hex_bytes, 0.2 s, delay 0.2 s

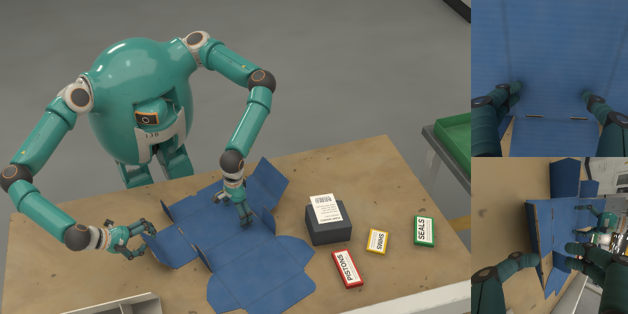R -327 1253 954, 72 59 37, 49 -80 34, 33, tips 0 -22 125, 12 29 131, -12 29 131. L -69 1311 1103, 1 100 -1, -56 1 83, 95, tips 0 60 145, 12 -50 146, -12 -56 147. Base. Camera 2180, -4 69 72, 100 5 0

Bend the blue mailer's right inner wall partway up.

7FD9A583999A7F47D9AB78007DC80D800800800800800800800800800800800800432800800800800800800800800800800800800
